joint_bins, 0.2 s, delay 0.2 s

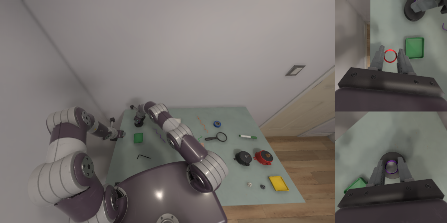R joints -20 88 -10 56 -151 -27 -54, 625 73 50, 26 33 -91, 78 -63 0, 34. L joints 7 26 50 88 121 14 32, 490 197 112, 40 -16 -90, -37 -93 0, 34. Torso joints 795. Base. Camera 17 -20 865, 60 -18 -78, -29 -96 0

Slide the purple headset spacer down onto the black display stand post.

128 131 128 126 129 128 127 66 128 128 128 128 128 128 128 66 128 128 128 128
